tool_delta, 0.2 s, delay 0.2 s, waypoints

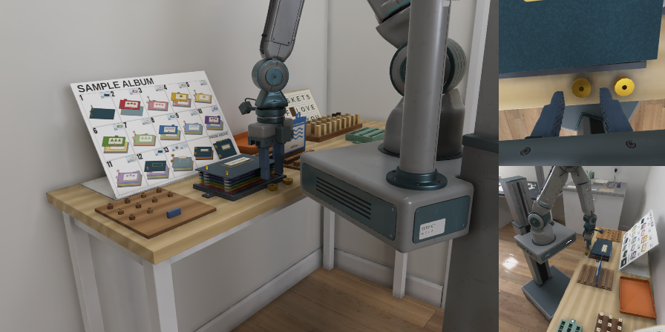R 43 290 908, 0 100 1, 68 -1 74, 40. Base. Camera 338, -1 29 96, 100 4 0

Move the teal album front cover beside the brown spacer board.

R512528441472506468493 B500500500
